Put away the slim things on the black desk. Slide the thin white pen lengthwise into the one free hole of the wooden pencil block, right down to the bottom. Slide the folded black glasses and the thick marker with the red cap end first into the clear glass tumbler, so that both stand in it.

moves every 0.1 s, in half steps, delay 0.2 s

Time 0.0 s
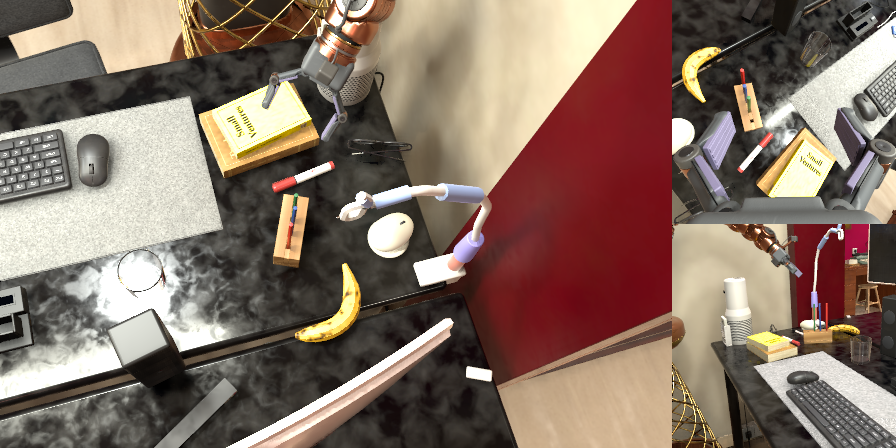C569 R510748384457569442410474535096e530673471

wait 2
R502506500502502498500
R504512498502504496500
R508518495503508492500
R512524495503510488500
R516530495505514486500
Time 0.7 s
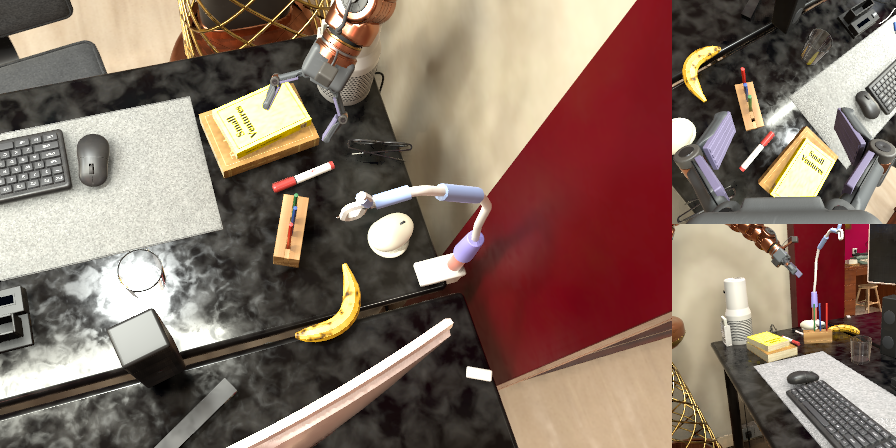C569 R510749384458570443410475536096e530673470

R520536494506516481500e499516472
R522542494508518479500e499520466
R524552498510520477500e494524460
R532558497512522473500e490526455
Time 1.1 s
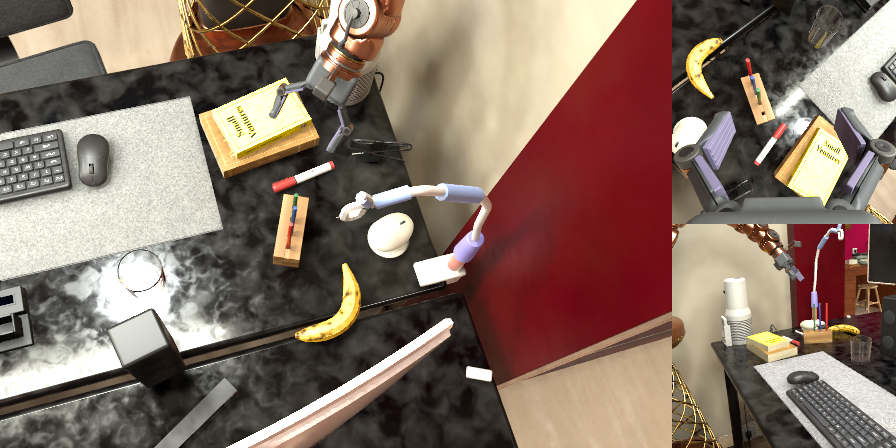C569 R514755383460577450412482544096e530675465

R536556497513524471500e488528453
R538560500517524470500
R544562500517526468500
R546560502519526468500
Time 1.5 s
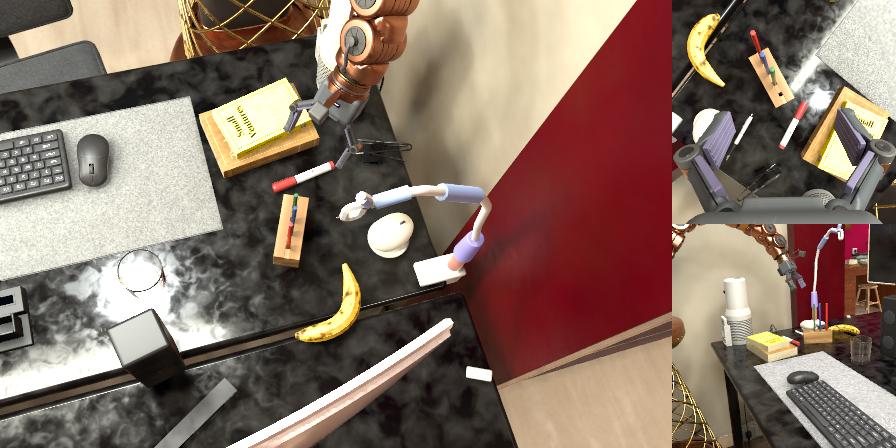C569 R520766382467587463418493557096e529681456

R548560501521524468500
R550554501521524468500
R551552503521524468500
R550544501521522468500
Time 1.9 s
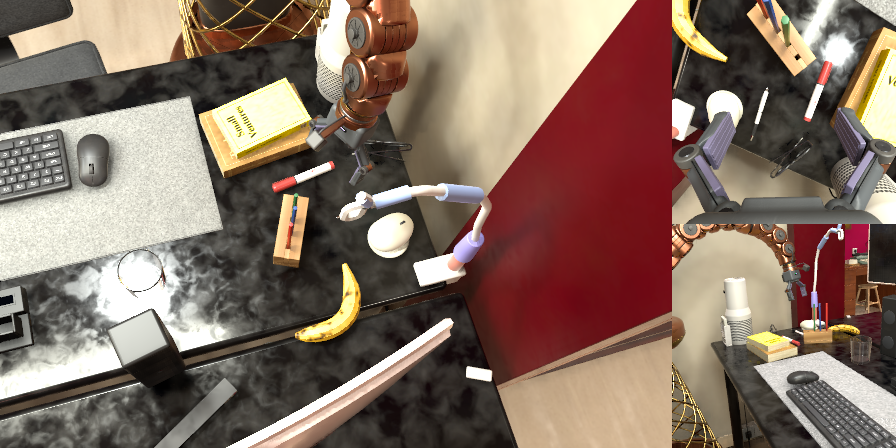C569 R530779382483597481429501571096e526689445

R546538502521520468500e472548458
R546532500519518470500e470548461
R542530502519516470500
R542524498517514470500
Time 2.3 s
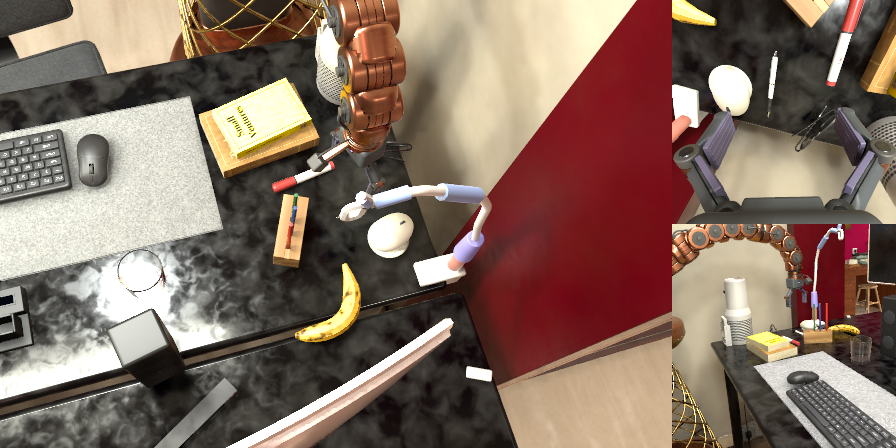C569 R540788382502600497443503582096e522699435

R532518499516512474500
R526512498514510479500
R524512498512508481500
R520508498510506483500
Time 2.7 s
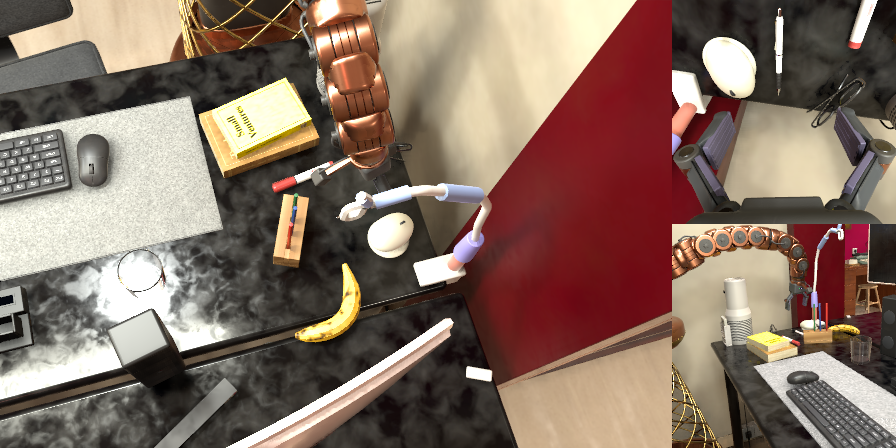C569 R548793383521597509452502588096e517708428

R514502499507504487500
R510502497505504491500
R506504499503502494500
hold
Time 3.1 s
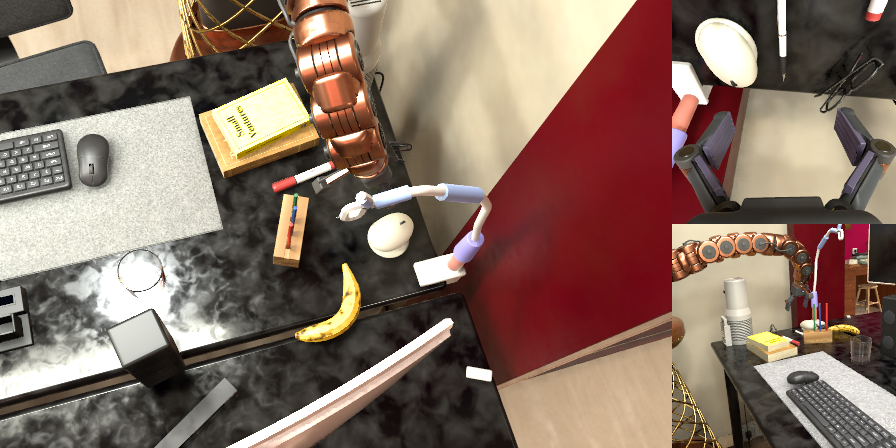C569 R552795382533593515457500590096e515714425

hold
hold
R500500500500500500460
R500508500500500500460
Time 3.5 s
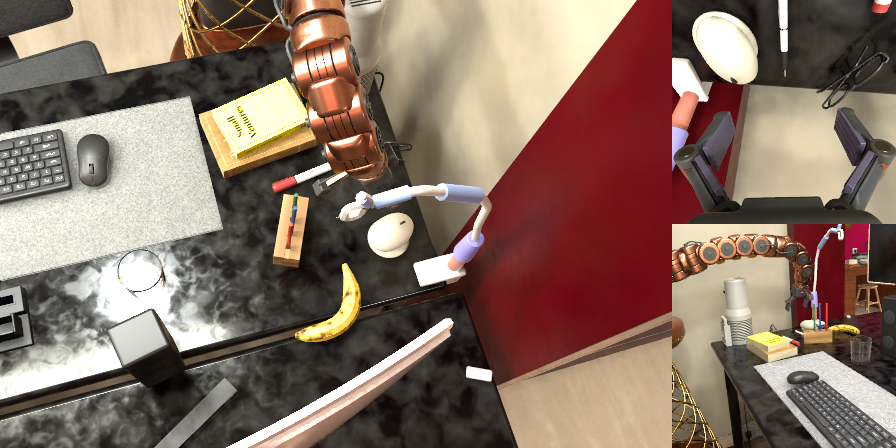C569 R553795382535592517457500590096e514716424

R498518500500500500460
R496532500500500500460
R496542498500500500460
R496550498500500500460
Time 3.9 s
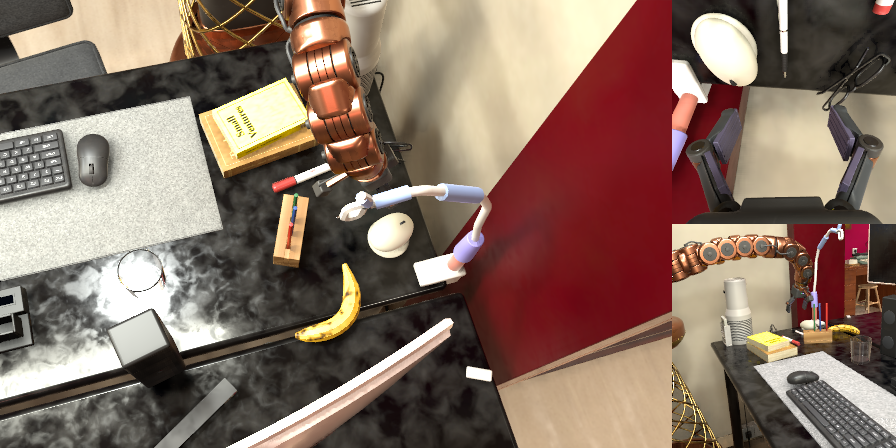C569 R553797382535592517457500590082e514717424

R496552500500500500460
R496556502500500500467
R496558500
R496554498
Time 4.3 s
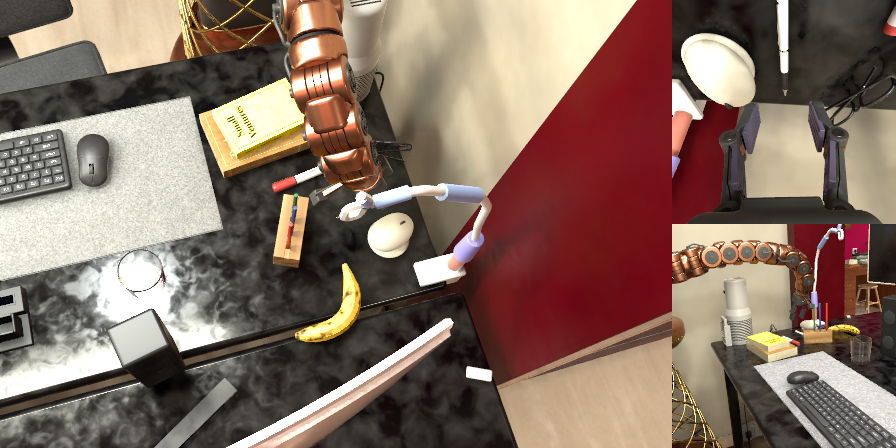C569 R553806382535592517457500590050e514724422

R496548498
R498536498
R498526500498502500478
R498516500
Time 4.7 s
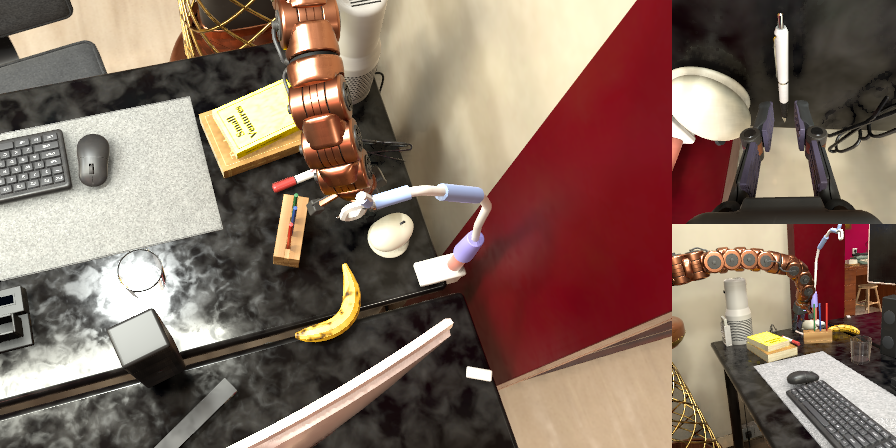C569 R552817382535592518457499590022e513732420

R498508502
R500502500
hold
hold
